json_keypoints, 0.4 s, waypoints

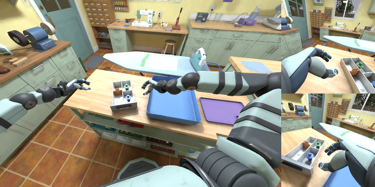R 499 -133 987, 13 61 -78, 98 -17 4, 36, tips 12 15 104, 20 64 106, 5 64 105, -8 34 55. L 619 199 990, 14 -80 -58, -98 -17 0, 36, tips 13 -15 105, 20 -64 105, 5 -64 105, -8 -34 56. Base. Head -14 49. Camera 129 -19 1406, 63 -16 -76, -24 -97 0
{"right": {"points": [482.5, -207.0, 1080.3, 471.2, -128.7, 985.9, 526.0, -138.1, 987.9], "thumb": [12.2, 15.4, 104.3], "index": [19.7, 63.5, 105.7], "middle": [5.1, 63.7, 105.2], "ring": [-8.3, 34.2, 55.4]}, "left": {"points": [601.8, 295.9, 1059.6, 591.2, 194.5, 990.3, 646.8, 204.4, 990.4], "thumb": [12.9, -14.7, 104.6], "index": [19.7, -63.6, 105.2], "middle": [4.9, -63.8, 104.9], "ring": [-8.4, -34.0, 56.0]}, "base": [0.0, 0.0, 0.000], "head": [-0.244, 0.856]}

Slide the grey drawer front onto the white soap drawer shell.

{"right": {"points": [484.2, -239.6, 1080.8, 472.9, -153.2, 993.7, 527.7, -163.4, 994.4], "thumb": [12.3, 16.0, 104.3], "index": [19.8, 63.9, 105.3], "middle": [5.1, 63.6, 105.3], "ring": [-8.3, 34.4, 55.5]}, "left": {"points": [602.0, 296.1, 1059.1, 591.2, 194.6, 989.8, 647.2, 204.6, 989.9], "thumb": [13.0, -14.6, 104.6], "index": [19.5, -63.3, 105.3], "middle": [4.8, -64.4, 105.0]}, "base": [-0.1, 0.0, 0.000], "head": [-0.242, 0.855]}
